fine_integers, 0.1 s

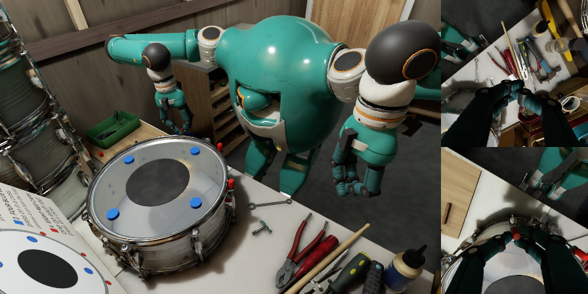R 340 -162 929, -6 5 -100, -52 85 8, 4, tips 0 -12 145, 12 13 147, -12 6 146. L 370 349 1029, 1 1 -100, 61 80 1, 0, tips 0 -1 139, 12 7 141, -12 0 145. Base. Camera 718 385 1378, -55 -54 -64, -65 75 -7
34048,-16228,92889,8398,-29839,-1056,413,0,-1156,14493,1151,1305,14665,-1152,628,14551,37023,34903,102854,10009,29692,144,0,0,-68,13930,1152,733,14069,-1152,47,14536,0,0,0

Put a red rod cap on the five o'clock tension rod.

34042,-16219,92894,8395,-29836,-1053,1598,0,-1862,14495,1151,2020,14668,-1152,1736,14652,37020,34915,102853,10007,29692,144,0,0,691,14233,1151,-583,14729,-1151,-683,14834,-7,-10,0
